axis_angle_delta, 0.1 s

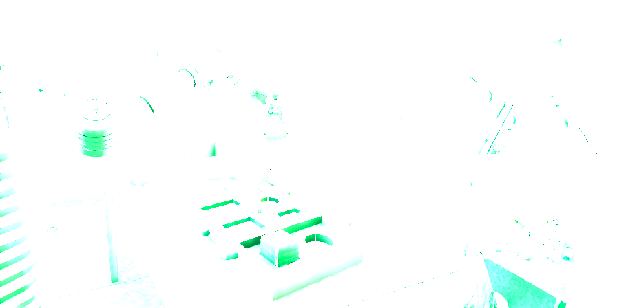R 416 -697 248, -27 -52 -81, 89 -46 0, 35, tips 15 12 124, 14 79 125, 6 45 63, -10 43 56, -22 42 51. Base. Camera -415 -1151 495, 78 54 -31, 57 -82 2

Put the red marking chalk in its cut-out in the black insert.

position: -0.1 -0.1 0.0; gripper: 2.0; thumb: 0.1 1.9 -0.3; index: 0.2 -1.8 -0.3; middle: 0.0 0.0 0.1; ring: 0.0 0.0 0.0; little: 0.1 0.0 0.0
base: -1.2 -1.9 -0.8
